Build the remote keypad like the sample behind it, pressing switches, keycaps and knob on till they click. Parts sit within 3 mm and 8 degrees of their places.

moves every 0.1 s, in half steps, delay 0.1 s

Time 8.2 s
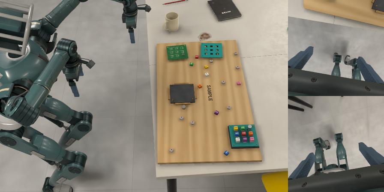C550 R412792509500600501497501400110e381751441 L467809606500600500497500400110e404766645

hold
R500494500 L500494500
R500480500e500482500 L500480500e500482500
R500464500e500464500 L500464500e500464500
R500454500e500456500 L500454500e500456500
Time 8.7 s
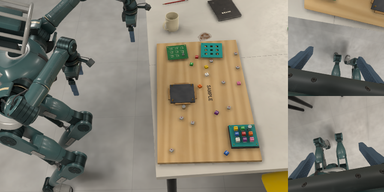C550 R412787509500600501497501400110e381747441 L467804606500600500497500400110e404762645

R500456500e500458500 L500456500e500458500
R500460500e500458500 L500460500e500460500
R500472500e499466498 L500474500e501466502
L500490500
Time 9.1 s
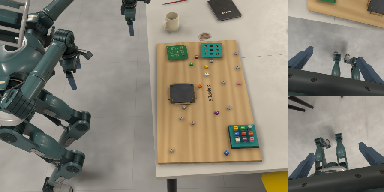C550 R412779509501600501497501400110e381738441 L467796606500600500497500400110e404753645

hold
hold
hold
hold
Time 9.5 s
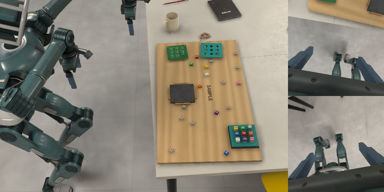C550 R412779509500600501497501400110e381738441 L467796606500600500497500400110e404753645

B501501499
B503503494
B508507485
B514513474
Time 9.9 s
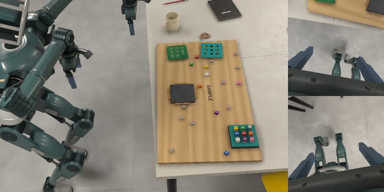C550 R412779508501600501495501400110e380738442 L470796604500600500495500400110e408753645

B520518464
B524522456
B528525449
B532528442
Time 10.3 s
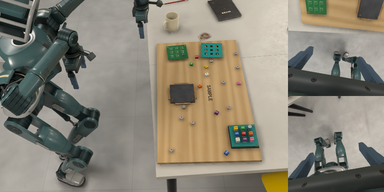C550 R417779507501600501482501402110e377738445 L487796595500600500482500402110e430753643

B535530437
B538531433
B540533429
B541534427
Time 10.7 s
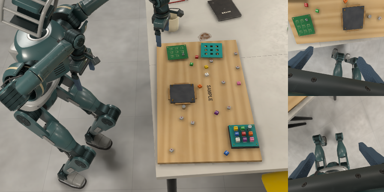C550 R425779503501600501463501407110e372738451 L510796575500600500463500407110e465753634

B541534427
B540534429
B538533431
B536531435
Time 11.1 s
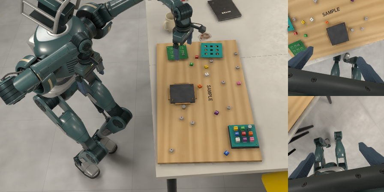C550 R432779498501600500443501418110e369738458 L531796549500600500443500418110e499753616

B533528440
B530526445
B526523452
B521519461
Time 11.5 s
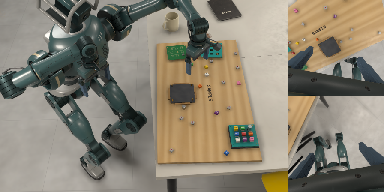C550 R436779492501600500430501428110e368738464 L543796526500600500430500428110e522753598

B516514470
B511510480
B506505489
hold
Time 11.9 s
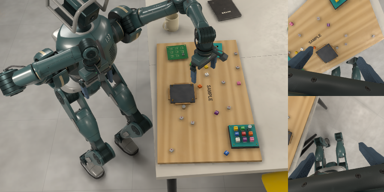C550 R438779490501600500425501433110e367738466 L546796516500600500426500433110e531753589

hold
hold
hold
hold
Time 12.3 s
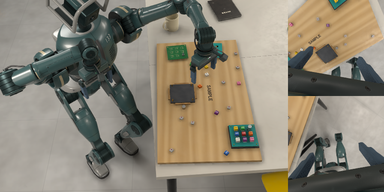C550 R438779490501600500425501433110e367738466 L546796516500600500426500433110e531753589

hold
L497514528500488500460
L494532557500472500460
L490546585500454500460
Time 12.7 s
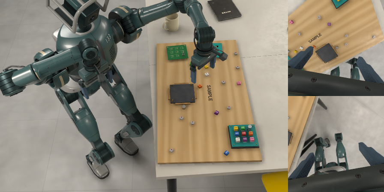C550 R438779490501600500425501433110e367738466 L545799522500600500433500426101e532754596

L486554599500442500460
L483560609500432500460
L485562613500424500460e497540614
L486562615501418502460e488548614
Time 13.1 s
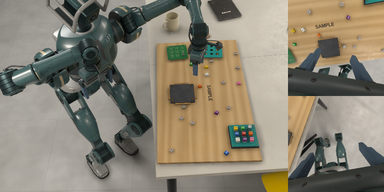C550 R438779490501600500425501433110e367738466 L542812545501600500476500403065e533762621

L485560613501414502463
L483562614500412500500
L485562613500410500500
L485564613501410502500
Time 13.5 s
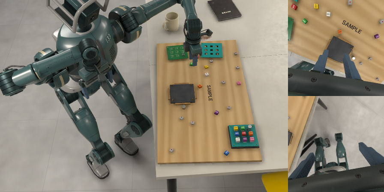C550 R438779490501600500425501433110e367738466 L538825570501600499540499408029e527779645

L486562615501410502500
L485562613501414502500e411594588
L484564616503416501500e396570583
L484562616503420501500e387540576
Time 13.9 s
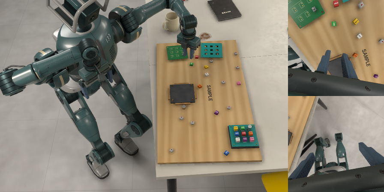C550 R438779490501600500425501433110e367738466 L534841598500600499591500459028e508799664

L485560613502426499500e381520568
L486556606502436499500e387516550
L489550592500448500500e399518534
L492544562500468500500e434512517
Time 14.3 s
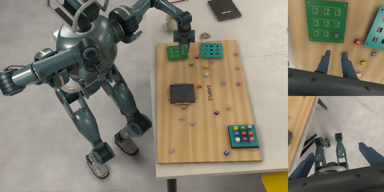C550 R438779490501600500425501433110e367738466 L531851618500600499600500499028e483803675

L495534535501484502500e466506508
L499520513
hold
L500500500
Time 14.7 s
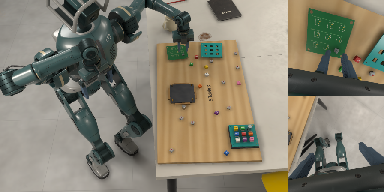C550 R438779490501600500425501433110e367738466 L531856622500600500600500506028e478804676

hold
hold
L500510500
L502520499
L502526499
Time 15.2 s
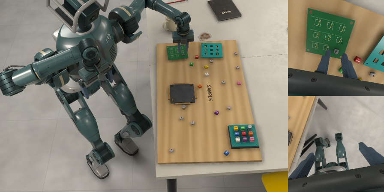C550 R438779490501600500425501433110e367738466 L531858622500600500600501506028e478804676

L502528499e499508498
L502526499
L500520500
L500512500
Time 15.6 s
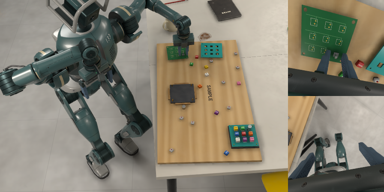C550 R438779490501600500425501433110e367738466 L531864622500600500600500506028e478805676

L500504500
hold
L500500500499500498472
hold
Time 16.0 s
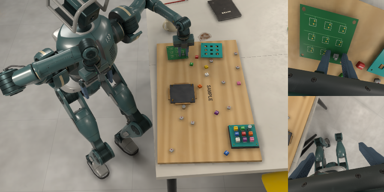C550 R438779490501600500425501433110e367738466 L531864622500600500600500506028e478805676

hold
hold
hold
hold
